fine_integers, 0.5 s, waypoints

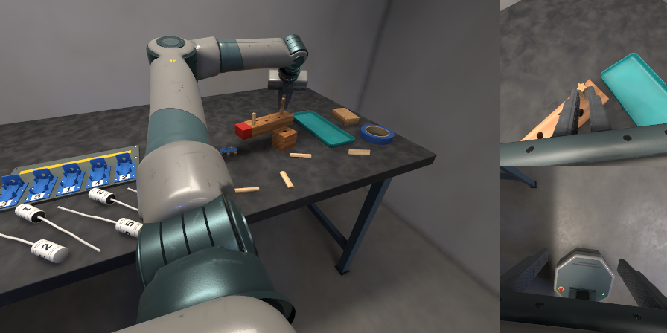R 516 79 987, 0 0 -100, 0 -100 0, 128. L 466 866 934, 20 53 -82, 93 -36 -1, 16. Camera 81 86 1271, 24 76 -60, 95 -31 0
51636,7903,98731,31394,0,-32,12800,46641,86621,93379,-22337,-15313,-6912,1573

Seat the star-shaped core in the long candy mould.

51643,7907,98721,31404,-1,-17,12800,46573,86668,91187,-22345,-15321,-6903,0
